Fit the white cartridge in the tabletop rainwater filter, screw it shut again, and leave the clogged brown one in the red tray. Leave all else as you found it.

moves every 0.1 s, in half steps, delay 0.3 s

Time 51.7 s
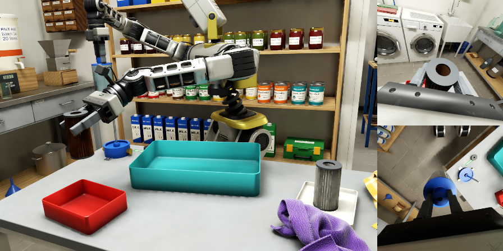C516 R411523565500600500563500422034e435493628 L427554422433539437431500573056e534522466

L500522502
hold
hold
L500512500
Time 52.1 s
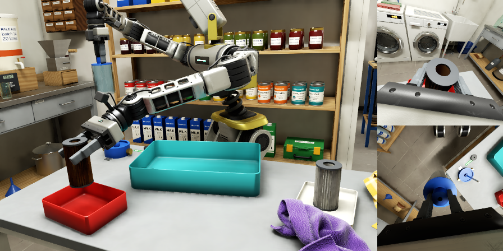C516 R411523565500600500563500422034e435493628 L427568416434539436430500572056e531529467

L500528500
L500550500
L500564502
L500562502
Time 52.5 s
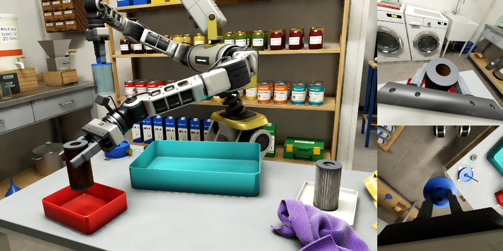C516 R411523565500600500563500422034e435493628 L427569416434539436430500572056e531530467

L500546500
L500532500
L502522500
L502512500
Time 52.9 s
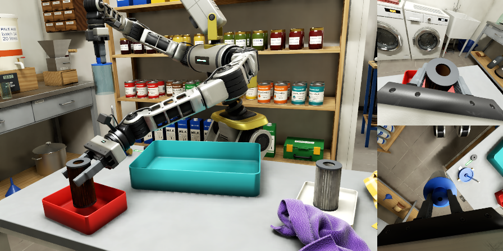C516 R411523565500600500563500422034e435493628 L427582416434539436430500572056e529536468

hold
hold
L500500500500500500534
hold
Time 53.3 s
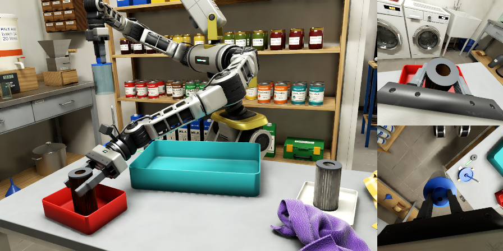C516 R411523565500600500563500422034e435493628 L427587416434539436430500572056e528539469

hold
hold
L505494505500500500507
L515484514
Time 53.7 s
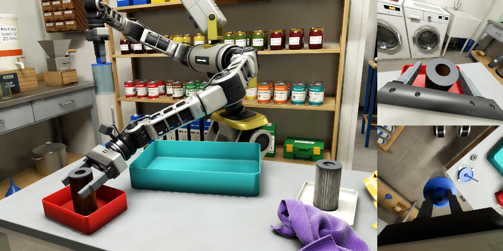C516 R411523565500600500563500422034e435493628 L427587416434539436430500572090e528539469

L529468526500500500513
L540452537
L558450539502496500500
L577460532502490499500
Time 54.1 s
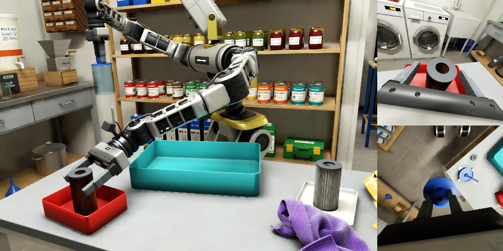C516 R411523565500600500563500422034e435493628 L429585418434539436430500572109e530538468

L594474520502482499500
L608488507504476499500e573484496
L616498498504472499500e574486500
L617502494504470499500
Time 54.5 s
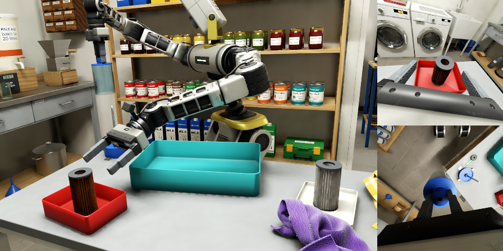C516 R411523565500600500563500422034e435493628 L443575426438540433427500568110e544533464

L619504495504470499500
L619502495504470499500
L620502497504470499500
L618500497504470499500
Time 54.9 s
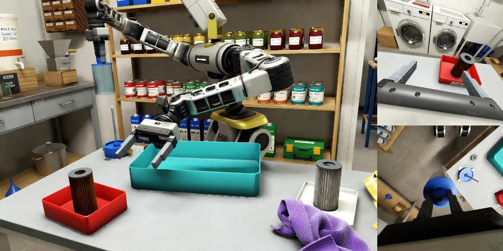C516 R411523565500600500563500422034e435493628 L468574426453542423414498551110e561530464

L618500497504470499500
L620502497504470499500
L620502497505470497500
L620502499505470497500
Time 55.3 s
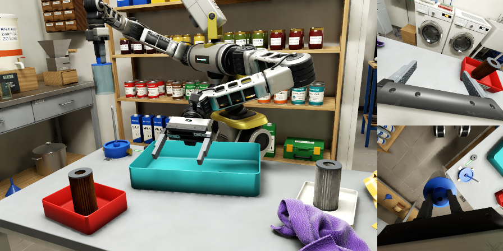C516 R411523565500600500563500422034e435493628 L493574425470545416405497532110e577529468

L618500499504472499500e568490542
L618500499504472499500e567496546
L617500501504470499500
L619502501504470499500
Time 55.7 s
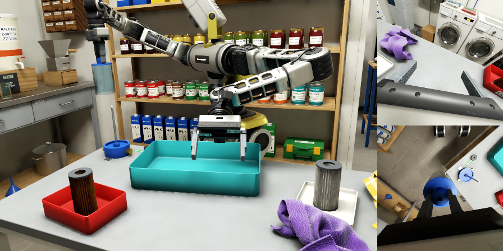C516 R411523565500600500563500422034e435493628 L519575425490548413401498510110e592526475

L619502501504470499500
L617500501504472499500e547488557
L615500502504472499500e545492559
L615500502504472499500e537492557
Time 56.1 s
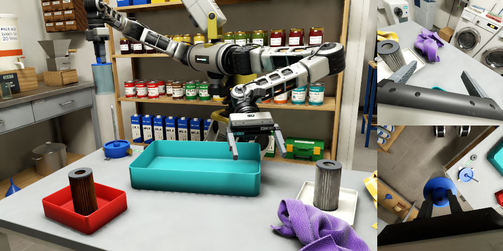C516 R411523565500600500563500422034e435493628 L545575425509551415401498488110e606524486

L597500502504476499500e528492546
L567500503502482499500e515494529
L539500502502490499500e508498517
L516500500e504496507
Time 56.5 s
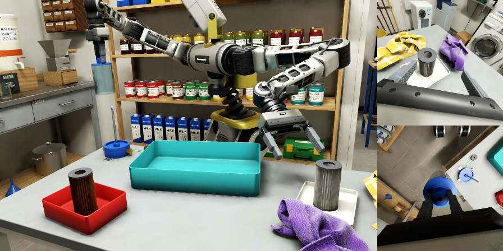C516 R411523565500600500563500422034e435493628 L570575426527554420405499468110e616521499

hold
hold
hold
L504510491498500500492
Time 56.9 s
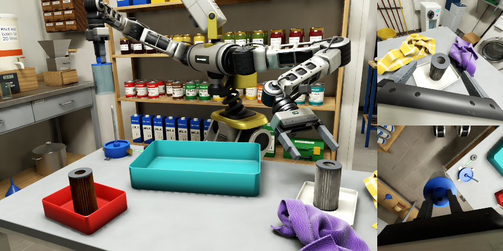C516 R411523565500600500563500422034e435493628 L577575426532555423407500462110e618520504

L509524480498500500480
L513540464500500500500
L518548455
L517542457e486514476
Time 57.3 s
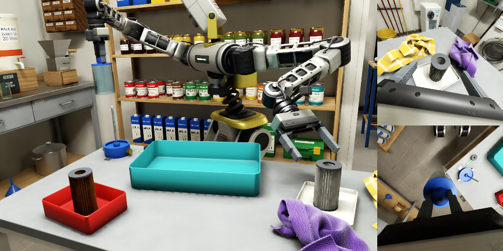C516 R411523565500600500563500422034e435493628 L578576425532554422407500462093e618520503

L515532465e490512483
L513524472e493506488
L510516478e491506487
L505508487e497504495
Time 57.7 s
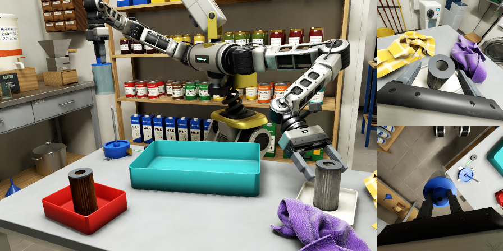C516 R411523565500600500563500422034e435493628 L581585416532554422407500462090e615522498

hold
L500500500
L500500500500500500460
L500500500500500500460
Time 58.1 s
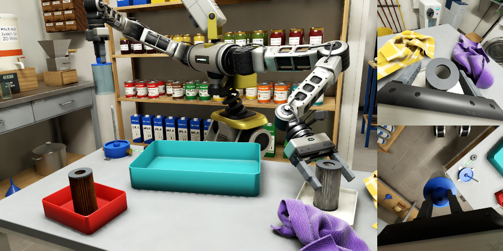C516 R411523565500600500563500422034e435493628 L583588412532554422407500462090e613523495

L500500500500500500460
L500500500500500500490
L500500500500500500490
L500500500500500500490
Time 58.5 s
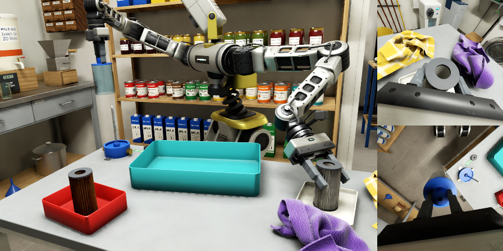C516 R411523565500600500563500422034e435493628 L583588412532554422407500462056e613523495

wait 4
L500484500
L500464500
L500438502
L491420504500502500500e514488524
L458426510500512500500e510492517
L423442518500524500500e500494502
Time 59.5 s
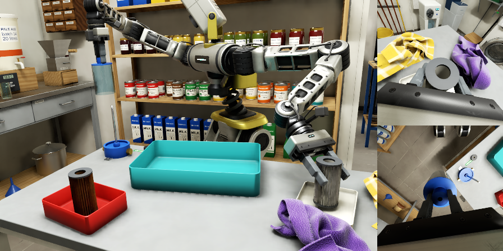C516 R411523565500600500563500422034e435493628 L583585412532554422407500462056e614522497

L401460523500530500500e492498490
L390474526500532500500e485502478
L388478527500532500500e484504473
L388476527500534500500e479504470
